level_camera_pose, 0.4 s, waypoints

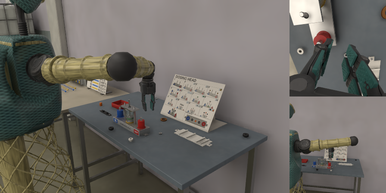R 2 509 1417, -2 100 0, 97 2 23, 31. Base. Camera 668, -1 30 95, 100 4 0
R500627604498600500597502523031 B500500500

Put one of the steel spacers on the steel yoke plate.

R516653594499600500600501501031
